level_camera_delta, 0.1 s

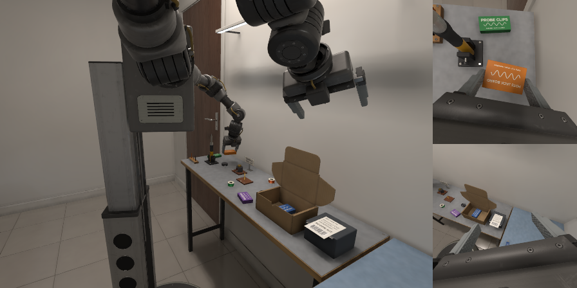R 240 48 484, 59 57 57, 79 -30 -53, 110. L 92 448 1476, -14 88 45, 96 0 29, 82. Base. Camera 543, 0 26 97, 100 -1 0

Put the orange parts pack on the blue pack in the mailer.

L506497443500514500490 B500500500
